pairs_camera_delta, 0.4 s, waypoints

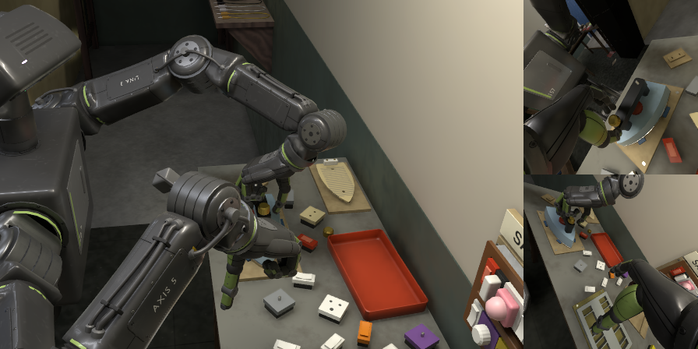R -5 152 807, -3 83 55, 72 -37 59, 96, tips 15 -12 123, 23 106 124, 6 106 125, -10 40 66, -21 39 60. L 4 58 1102, -3 84 54, 93 23 -30, 36, tips 15 -21 124, 24 -72 125, 7 -72 125, -10 -41 66, -21 -39 60. Base. Camera 782, 3 -84 -55

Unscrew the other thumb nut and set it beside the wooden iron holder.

R: position x=+0 y=+0 z=+0 thumb thumb_x=+0 thumb_y=+0 thumb_z=+0 index index_x=+0 index_y=+0 index_z=+0 middle middle_x=+0 middle_y=+0 middle_z=+0 ring ring_x=+0 ring_y=+0 ring_z=+0 little little_x=+0 little_y=+0 little_z=+0 | L: position x=+1 y=+2 z=-1 rotation rx=+0.0 ry=-2.1 rz=-1.6 grip=-13 thumb thumb_x=+0 thumb_y=-6 thumb_z=+0 index index_x=+0 index_y=+9 index_z=+0 middle middle_x=+0 middle_y=+7 middle_z=+0 ring ring_x=+0 ring_y=+0 ring_z=+0 little little_x=+0 little_y=+0 little_z=+0 | base forward=+0 left=+0 turn_left=+0.0
